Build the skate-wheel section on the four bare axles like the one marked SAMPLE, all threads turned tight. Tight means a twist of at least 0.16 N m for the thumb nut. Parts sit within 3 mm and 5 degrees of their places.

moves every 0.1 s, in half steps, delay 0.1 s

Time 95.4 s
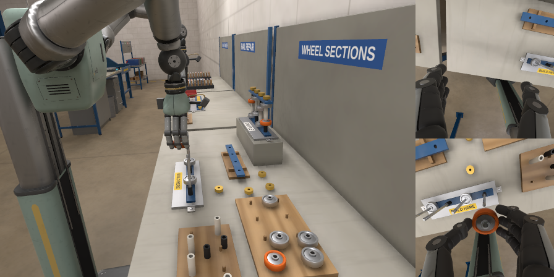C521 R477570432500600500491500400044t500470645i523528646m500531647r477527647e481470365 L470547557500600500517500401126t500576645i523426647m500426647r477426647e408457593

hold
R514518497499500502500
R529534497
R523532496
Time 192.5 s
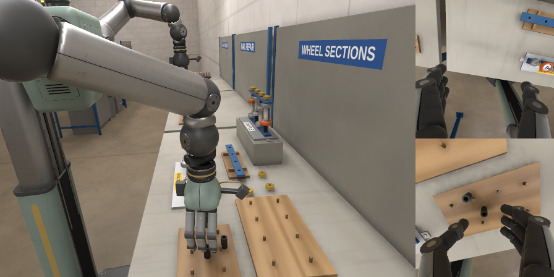C521 R495603367500600500486500401057t500462644i523536646m500536646r477536646e446496324 L470546556500600500517500401126t500576645i523426647m500426647r477426647e408457593

R497498501
hold
R497498501
R497498503
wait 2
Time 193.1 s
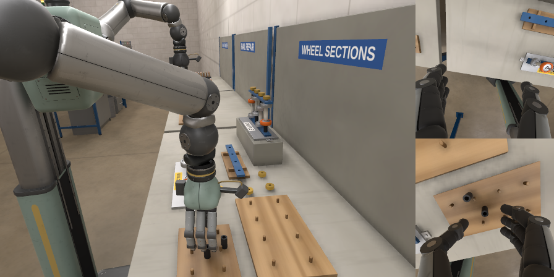C521 R495603367500600500486500401057t500462644i523536646m500536646r477536646e446496324 L470546556500600500517500401126t500576645i523426647m500426647r477426647e408457593

hold
R497502501t500503500i500497500m500497500r500497500
R497510501t500507500i500493500m500493500r500493500
R498524499t500510500i500490500m500490500r500490500e509514504 Le502500501
R500534500t500511500i500488500m500488500r500489500
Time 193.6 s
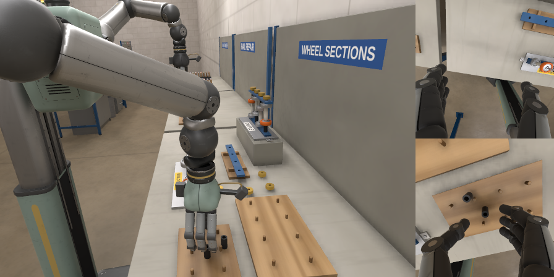C521 R495606367500600500486500401047t500466644i523531647m500531647r477531646e447498324 L470546556500600500517500401126t500576645i523426647m500426647r477426647e408457593

R497534501t500511500i500488500m500488500r500489500
R499528502t500511500i500488500m500488500r500489500
R498518499t500511500i500494500m500493500r500490500
R498508499t500506500i500495500m500495500r500496500
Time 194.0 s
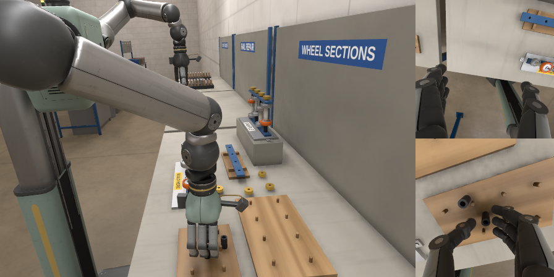C521 R495612367500600500486500401022t500478645i523518647m500518647r477518646e449500326 L470547556500600500517500401126t500576645i523426647m500426647r477426647e408457593

R497502501t500504500i500496500m500496500r500496500
Rt500499500i500499500m500499500r500501500
Rt500507498i500496499m500496499r500496499
Rt500500501i500499500m500499500r500499500
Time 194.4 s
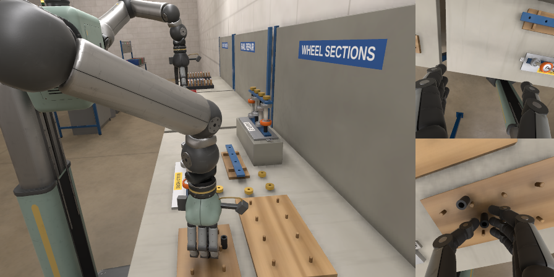C521 R495613367500600500486500401016t500482644i523515646m500515647r477516646e449500326 L470546556500600500517500401126t500576645i523426647m500426647r477426647e408457593

R497494501t500501500r500500501
R497488501t500509497i500495499m500494498r500496499
R498476499t500520491i500489496m500488496r500490496
R497462503i500489496r500489496
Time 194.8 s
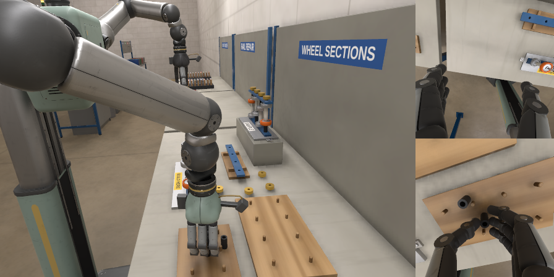C521 R495610367500600500486500401010t500487643i523510645m500515647r477511645e448499325 L470546556500600500517500401126t500576645i523426647m500426647r477426647e408457593

R493446527t500513495i500493498m500487496r500494498
R488434556t500505499i500499501m500487496r500499501
R484434576t500500501i500503502m500488496r500503502
R482440586t500498501i500505502m500489497r500504502e545472527
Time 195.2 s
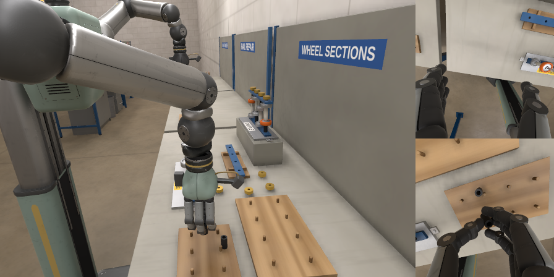C521 R493598377500600500486500401010t500489643i523505644m500517648r477506644e450496326 L470546556500600500517500401126t500576645i523426647m500426647r477426647e408457593

R481444589500498500500t500498501m500491497r500504502e556468538
R481448589t500498500i500504501m500493497r500504501e556468538
R480450591t500499500i500503501m500494498
R480452591500498500500m500496498r500503500e564464554
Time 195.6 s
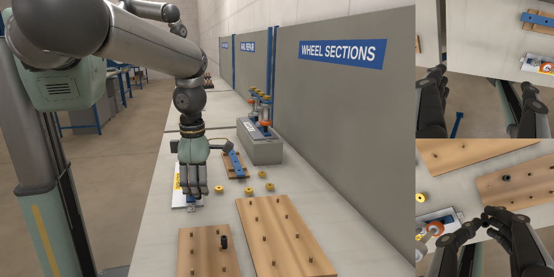C521 R489586397500600500487500401012t500484645i523509646m500514647r477511646e461490334 L470547556500600500517500401126t500576645i523426647m500426647r477426647e408457593

R481452594i500502501e566454566
R480456596502498501500t500501500m500497499r500502501e562440580
R478458595e555444581
R479458593502498501500i500501500m500498500e549454585
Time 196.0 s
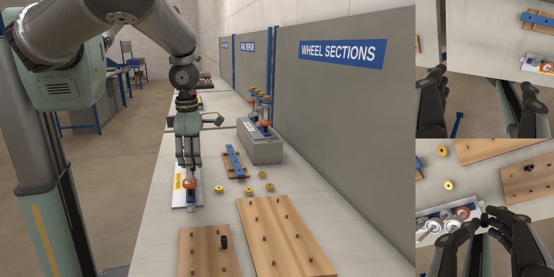C521 R485577418501600500488500401013t500483645i523511646m500514647r477513646e475478350 L470547556500600500517500401126t500576645i523426647m500426647r477426647e408457593

R478462595t500501500e544446594
R479466593500498500500e538448598
R481474589e534468592
R482482581e528484580
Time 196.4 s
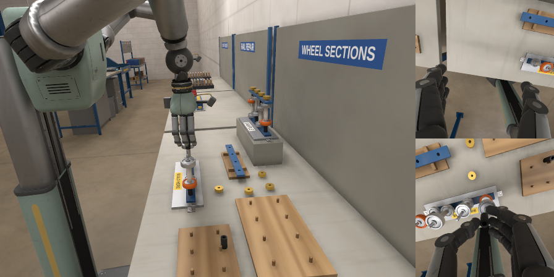C521 R481569438501600499490499401013t500483645i523511646m500514647r477513647e483468371 L470547557500600500517500401126t500576645i523426647m500426647r477426647e408457593

R485496569e524494568
R487506553
R491506527
R498502506502500501500t500501500
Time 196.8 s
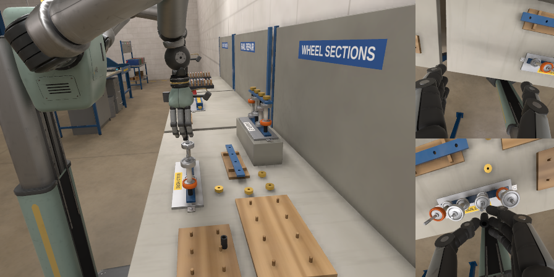C521 R478570450500600499490499401013t500483645i523511646m500514647r477513647e487467384 L470547557500600500517500401126t500576645i523426647m500426647r477426647e408457593

hold
R498498495
hold
hold
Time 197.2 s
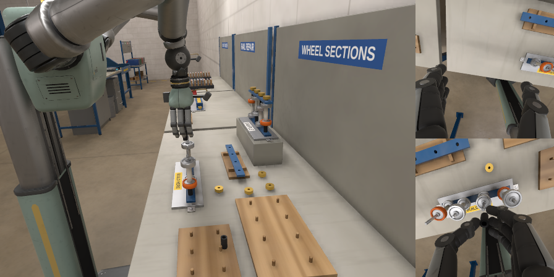C521 R478570450500600500490500401013t500483645i523511646m500514647r477513647e487467383 L470547556500600500517500401126t500576645i523426647m500426647r477426647e408457593

hold
R500498496
hold
hold
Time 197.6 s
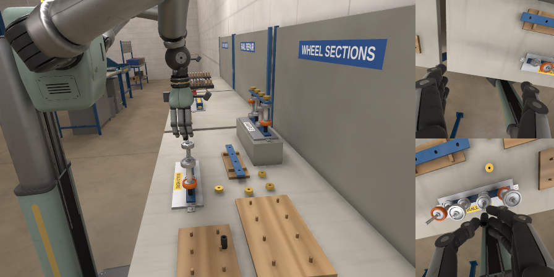C521 R479570450500600500490500401013t500483645i523511646m500514647r477513647e487467383 L470547557500600500517500401126t500576645i523426647m500426647r477426647e408457593

hold
hold
R500516500502500496500
R503532503504500495500
R501528503
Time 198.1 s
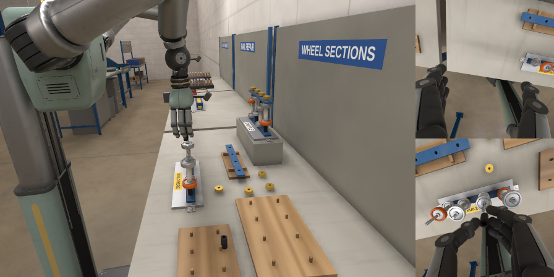C521 R479572450501600501490501401013t500483645i523512646m500514647r477513647e488470384 L470547557500600500517500401126t500576645i523426647m500426647r477426647e408457593

R501518498501500498500
R499514497t500501499
R498518499
R498532499499500502500
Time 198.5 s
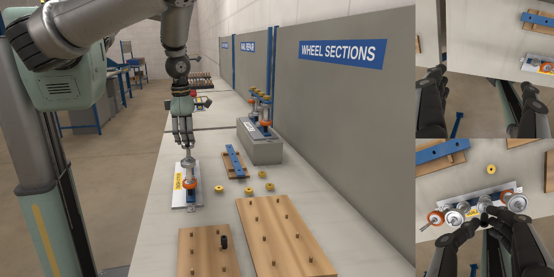C521 R479577451502600501490502401013t500483645i523512646m500514647r477513647e489473385 L470547557500600500517500401126t500576645i523426647m500426647r477426647e408457593

R499544497498500504500
R499544497
R499536497499500502500
R499518497
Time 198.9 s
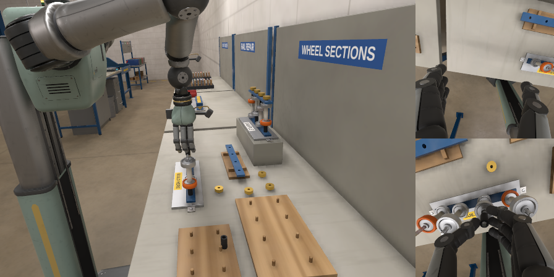C521 R479586451500600500490500401013t500483645i523512646m500514647r477513647e491479387 L470547557500600500517500401126t500576645i523426647m500426647r477426647e408457593

R498504499
hold
hold
R499498497m500499500
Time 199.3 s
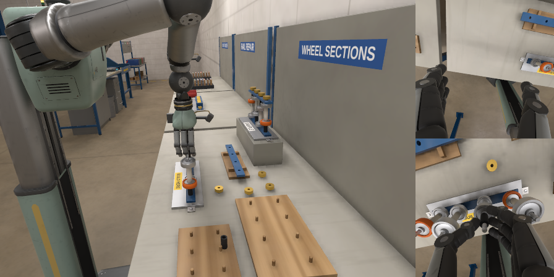C521 R479587451500600500490500401013t500483645i523512646m500514647r477513647e491480387 L470547557500600500517500401126t500576645i523426647m500426647r477426647e408457593

hold
Rt500499500m500501500
R497496497i500501500r500501500
R497494497t500498500i500502500m500501500r500502500
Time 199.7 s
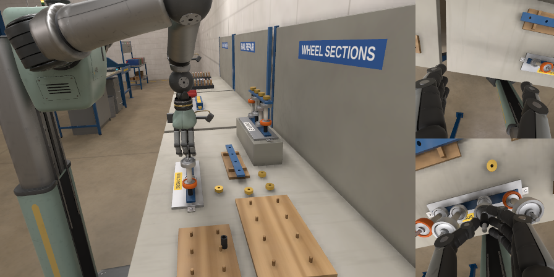C521 R480587451500600500490500401014t500483645i523512646m500514647r477513647e491479387 L470547557500600500517500401126t500576645i523426647m500426647r477426647e408457593

R499488497m500502500e497486503
R499462497t500496500i500505500m500504500r500505500
R498432495t500493500i500509500m500508499r500508500
R501414483500498500500t500490500i500512500m500510499r500510500
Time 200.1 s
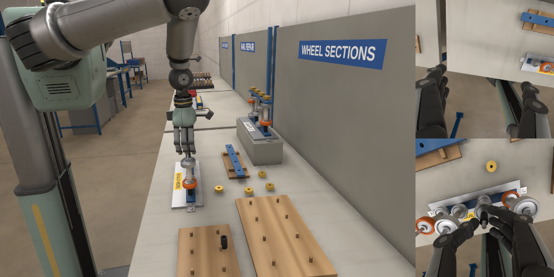C521 R480581450500600500490500401019t500480645i523515646m500517647r477516647e489473385 L470547557500600500517500401126t500576645i523426647m500426647r477426647e408457593

R507416466500496500500t500489500i500512500m500511499r500511500
R517454438500496500500t500493500
R526498416500494500500m500504500
R529530408500494500500t500499500e474522422
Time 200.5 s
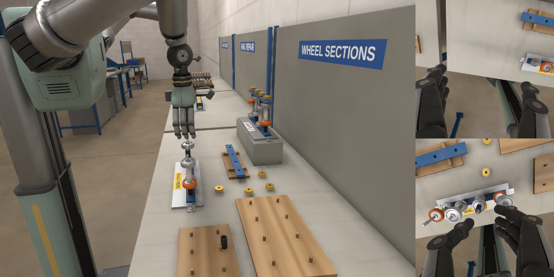C521 R482568441500600500493500400040t500470645i523527646m500528646r477528647e483468370 L470547557500600500517500401126t500576645i523426647m500426647r477426647e408457593

R528546410497494501500
R527552414498492499500
R526554416500490500500
R526552416500492500500
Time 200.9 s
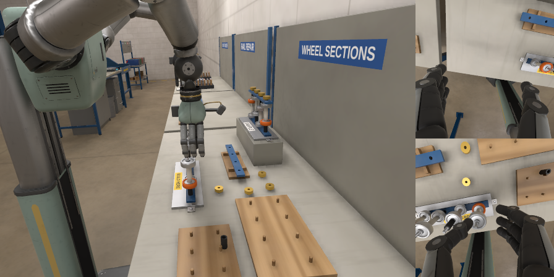C521 R489578422500600500499500400041t500470645i523528646m500528646r477529647e477476354 L470547556500600500517500401126t500576645i523426647m500426647r477426647e408457593

R527552414498492499500
R526552416498490499500
R526550416500492500500e464544451
R526548411501492498500e458544450
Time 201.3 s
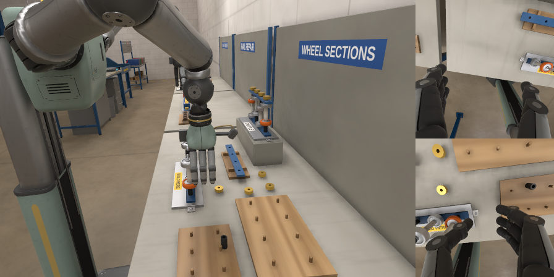C521 R496590403500600500505500400041t500470645i523528646m500528646r477529647e469485342 L470546556500600500517500401126t500576645i523426647m500426647r477426647e408457593

R526544409499492497500e459544457
R526538409498494499500e461538463
R527532414500496500500e466530471
R523524427e471524475
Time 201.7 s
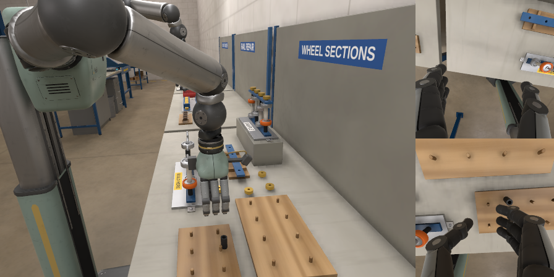C521 R502600383500600500510500401041t500470645i523528646m500528646r477529647e460493333 L470546556500600500517500401126t500576645i523426647m500426647r477426647e408457593

R518516447
R508508471498498499500
hold
hold
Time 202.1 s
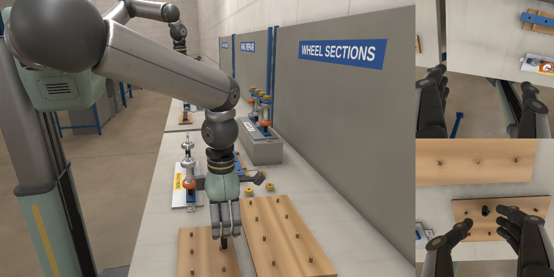C521 R505603373500600500512500401041t500470645i523528646m500528646r477529647e457495331 L470546556500600500517500401126t500576645i523426647m500426647r477426647e408457593

hold
hold
hold
hold
R499498502
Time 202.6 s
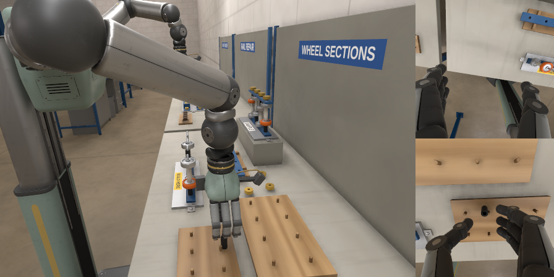C521 R505603374500600500511500401041t500470645i523528646m500528646r477529647e457495331 L470546556500600500517500401126t500576645i523426647m500426647r477426647e408457593

hold
hold
R497498501
hold
R497510501t500504500i500497500m500497500r500496500
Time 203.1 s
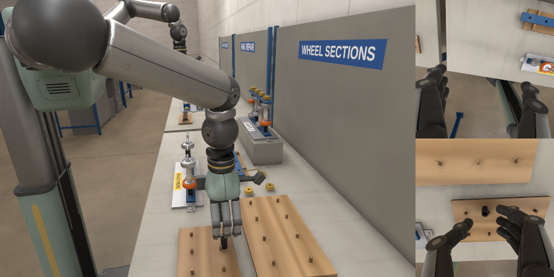C521 R505603374500600500511500401041t500470645i523528646m500528646r477529647e457495331 L470546556500600500517500401126t500576645i523426647m500426647r477426647e408457593

R497532501t500507500i500494500m500493500r500493500
R498544499t500510500i500490500m500490500r500490500
R497538501t500512500i500489500m500489500r500489500
R497524501t500504499i500499500m500499500r500498500
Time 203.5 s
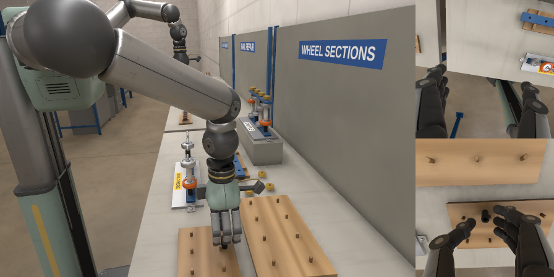C521 R505611374500600500511500401024t500478645i523520646m500520646r477520647e460498333 L470546556500600500517500401126t500576645i523426647m500426647r477426647e408457593

R497512501t500514495i500493498m500493498r500492498
R496506498t500502500i500498500m500498500r500498500
Rt500502501i500496500m500496500r500496500
R498498499t500500501i500500501m500499500r500499500
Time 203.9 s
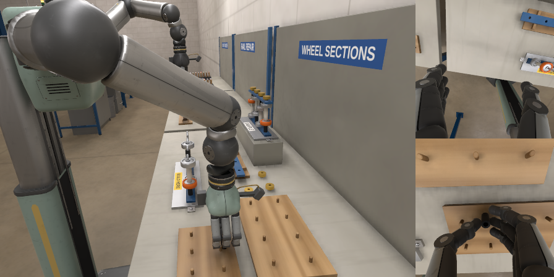C521 R505613374500600500511500401014t500484644i523516646m500516646r477515646e460499333 L470546556500600500517500401126t500576645i523426647m500426647r477426647e408457593

Rt500515494i500493498m500492498r500492497
R499496502t500526487i500486495m500486495r500486495
R497492501t500522489i500488496m500487495r500488496
R497482501t500513494i500494498m500486495r500494498
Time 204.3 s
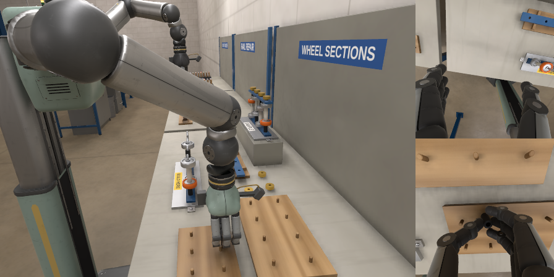C521 R505612374500600500512500401009t500494641i523505643m500520648r477504643e460499333 L470546556500600500517500401126t500576645i523426647m500426647r477426647e408457593

R498470499t500503499i500501501m500485495r500501501
R494456515t500498502i500505502m500486496r500504502
R487442542500502500500t500496503i500506503m500488497r500506503
R482436566t500497502i500506502m500490497r500505502
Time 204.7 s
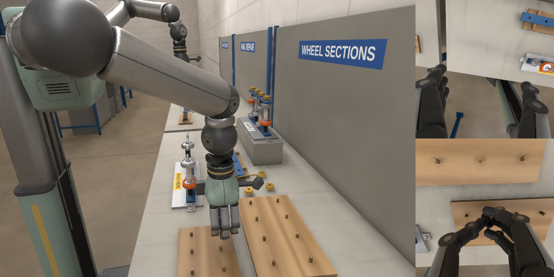C521 R504603378500600500511500401011t500490643i523508644m500518648r477506644e459496332 L470546556500600500517500401126t500576645i523426647m500426647r477426647e408457593

R478440580500504500500t500498501m500492498r500504502e531474526
R475446587t500499500i500503501m500494498r500503501
R474452589500504500500i500502501m500496499r500503501
R474456589500506500500i500502501
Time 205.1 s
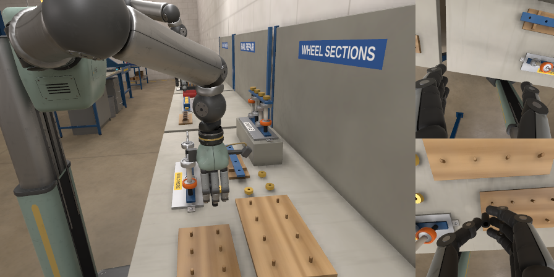C521 R499592397500600500508500400012t500486645i523512646m500515647r477510646e466491338 L470547556500600500517500401126t500576645i523426647m500426647r477426647e408457593

R476456590t500501500m500497499
R475458592502504501500m500498499e550462562
R475460593502506501500t500500499i500501500e550450572
R475462592500508500500t500500499r500501500e547448580
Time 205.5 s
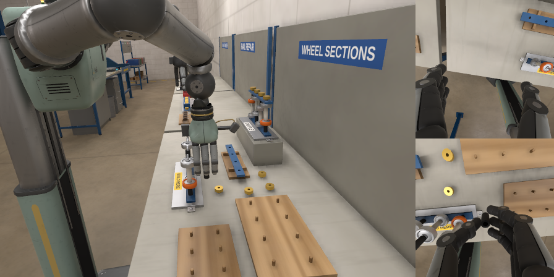C521 R494582417500600500504500400013t500485645i523513646m500515647r477511646e477483351 L470547556500600500517500401126t500576645i523426647m500426647r477426647e408457593

R473464593500508500500e543450585
R474464595502508501500i500501500e538460587
R475468593502506501500t500501500e533474587
R473470593502506501500t500503499i500499500m500497499e529480588
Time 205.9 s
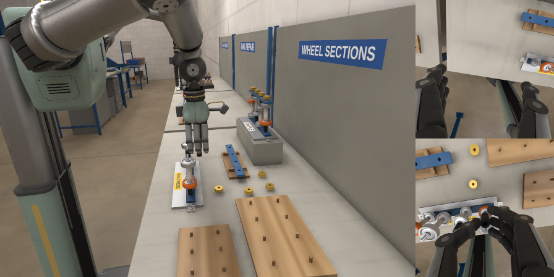C521 R489575437500600500499500400013t500485645i523514646m500515647r477512646e485474370 L470547557500600500517500401126t500576645i523426647m500426647r477426647e408457593

R472472594502506501500t500504499r500499500e521468595
R474476595500506500500e515462601
R473478597500506500500e510472601
R472484594502506501500t500501500e507488594
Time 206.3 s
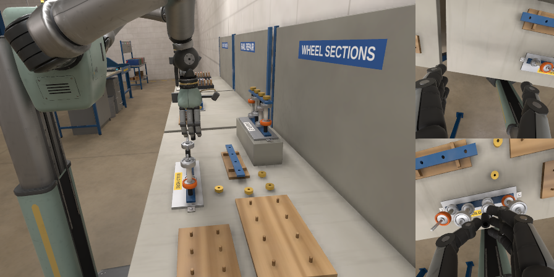C521 R483570459500600499494499400012t500486644i523513646m500515647r477512646e489467392 L470547557500600500517500401126t500576645i523426647m500426647r477426647e408457593

R473488597i500501500
R474494591503504499500m500498499r500501500
R476498579
R479502567500502500500t500501500
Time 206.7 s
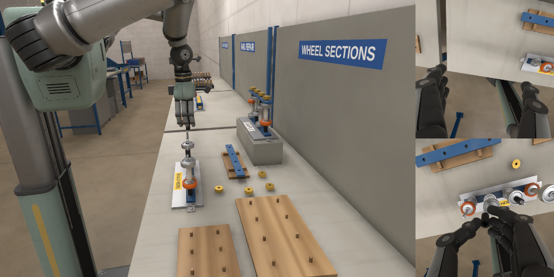C521 R478569479500600500491500400013t500485645i523514646m500515647r477512646e489467412 L470547557500600500517500401126t500576645i523426647m500426647r477426647e408457593

R483506558m500498500
R489506539
R494502515
hold
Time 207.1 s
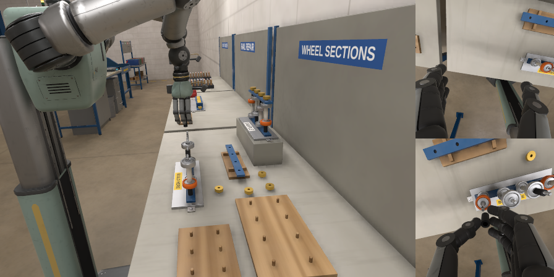C521 R476570488500600499491499400013t500485645i523514646m500515647r477512646e488469421 L470547557500600500517500401126t500576645i523426647m500426647r477426647e408457593

R498498495t500500499
hold
hold
Rt500501500
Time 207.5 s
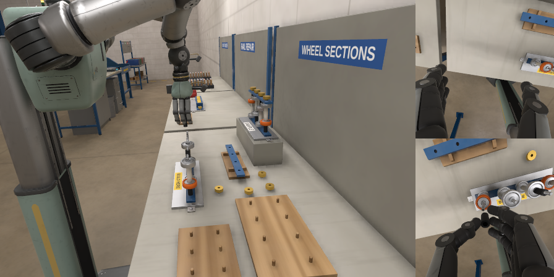C521 R476570488500600500491500400013t500485644i523514646m500515647r477512646e488469421 L470547557500600500517500401126t500576645i523426647m500426647r477426647e408457593

R499498497t500502500m500497499
R500498496t500504499i500499500r500499500
hold
Rt500502499
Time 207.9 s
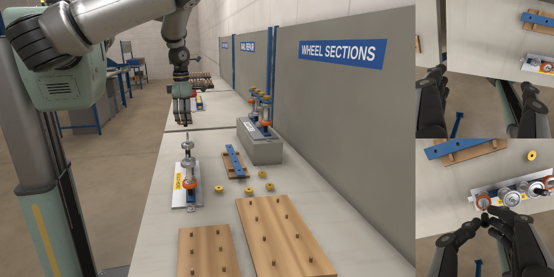C521 R476570488500600500491500400012t500486645i523513646m500515647r477512646e488469421 L470547557500600500517500401126t500576645i523426647m500426647r477426647e408457593

Rt500501500
R499502497i500501500m500498499r500501500
R501516503497502501500
R504528506492502503500t500501500
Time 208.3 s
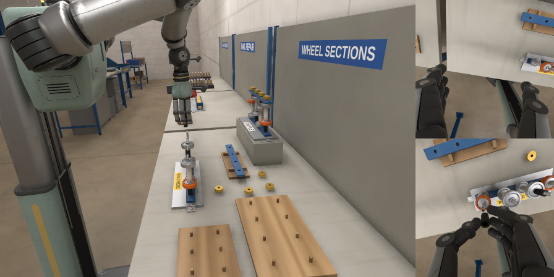C521 R476571488500600499490499401013t500485645i523513646m500515647r477512646e488470422 L470547557500600500517500401126t500576645i523426647m500426647r477426647e408457593

R505526504
R502518501
R497516497
R496518494
